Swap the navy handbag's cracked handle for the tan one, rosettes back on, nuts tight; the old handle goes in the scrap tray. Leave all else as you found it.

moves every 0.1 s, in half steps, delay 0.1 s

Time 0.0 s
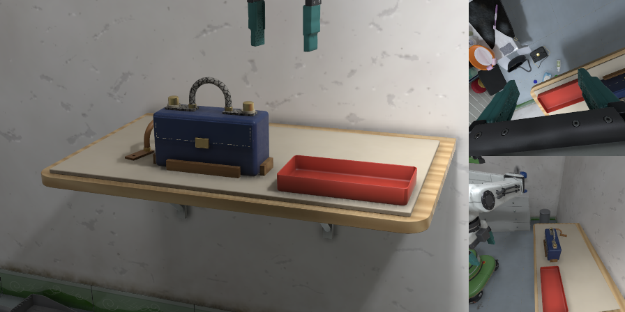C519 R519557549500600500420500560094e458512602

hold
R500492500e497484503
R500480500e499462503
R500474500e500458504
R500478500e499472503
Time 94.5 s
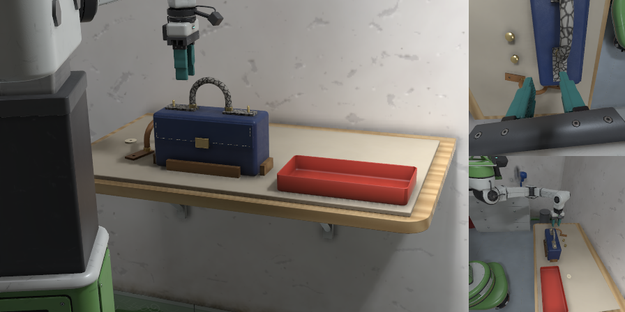C519 R468595672500600501475501403039e391549651

R554464449497512501500e548456520
R542482462498510499500
R525502478501506498500
R509514493500504500500
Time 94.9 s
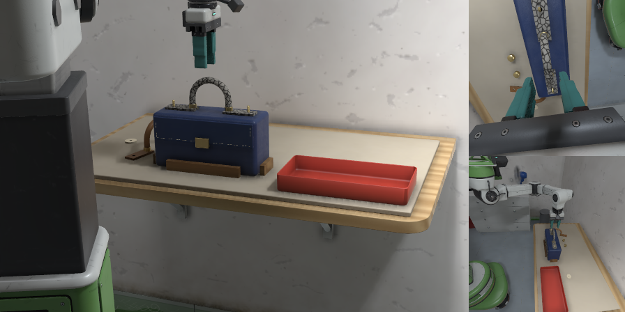C519 R482586660500600500465500406039e400540656

R500514500
hold
hold
hold
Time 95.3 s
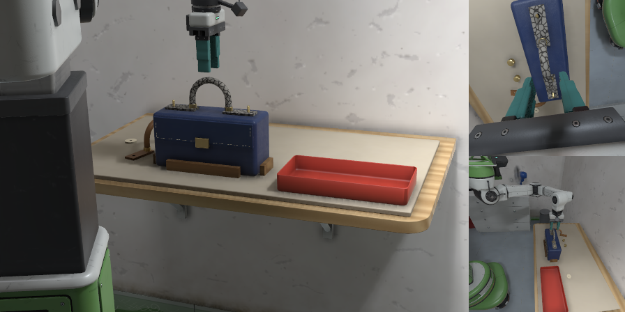C519 R483588659500600500463500407039e402541656

R500516500
R500532500501502498500
R500540500
R500538500500500500500
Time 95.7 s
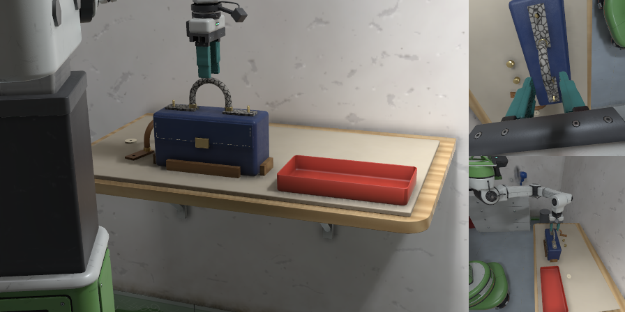C519 R483593659500600500462500407039e401544655

R500530500
R500520500500500500460
R498510499
hold
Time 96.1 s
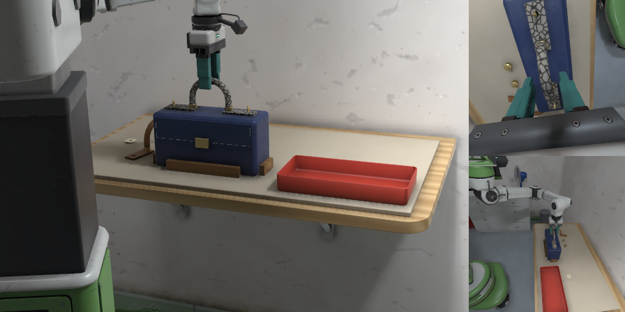C519 R483599659500600500463500407039e401548655

hold
hold
hold
hold
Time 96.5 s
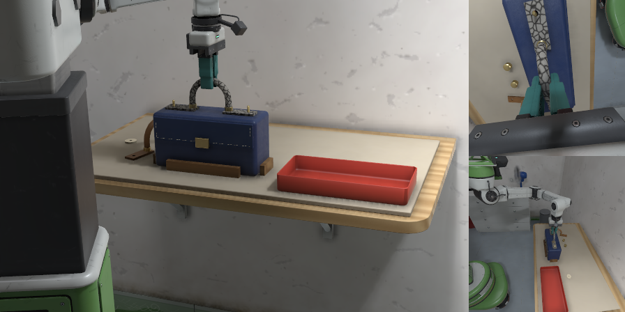C519 R483599659500600500463500407014e401548655

hold
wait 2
R501478498e503482503
R503456499500504500500e504468506
R509444495500526500500
